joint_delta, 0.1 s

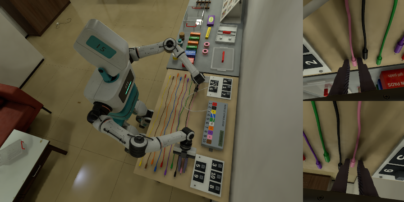R joints 97 22 -127 71 -99 90 -39, 548 -347 17, -1 -64 -76, 100 -2 0, 20. L joints 96 25 -126 69 -103 88 -46, 567 379 17, 2 64 -77, -100 3 -1, 20. Torso joints 309. Base. Camera 594 -500 1129, -28 45 -85, 95 28 -17

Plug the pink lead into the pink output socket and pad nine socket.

R498499499498499498501480 L497498499497499498501480 B500500500
